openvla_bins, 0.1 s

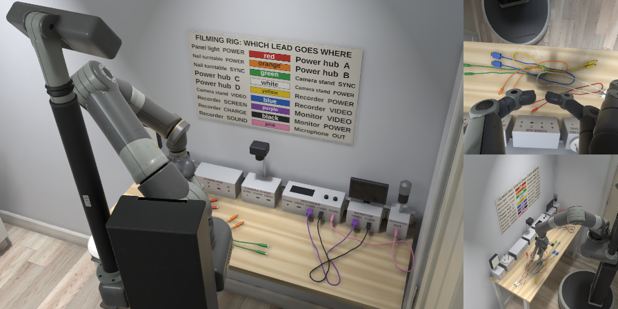R -171 148 1742, 5 83 56, -92 -18 35, 15, tips 0 -20 158, 30 125 157, 0 18 161, -30 125 157. Base. Camera 1312, -6 -81 -59

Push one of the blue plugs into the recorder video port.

126 127 128 128 128 128 26 128 128 128 128 128 128 128 128 128 128 128 128 128 128 128
